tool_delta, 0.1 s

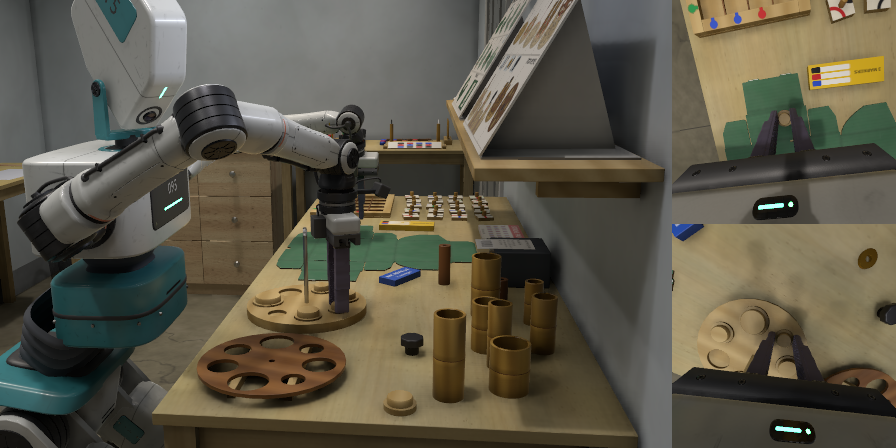R -2 425 1205, 0 100 0, 24 0 -97, 34. L 44 404 1833, 4 97 23, 99 0 -15, 22. Base. Camera 458, 0 23 97, 100 2 0

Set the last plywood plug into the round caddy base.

R500504486500500501500 L450505486498498513489
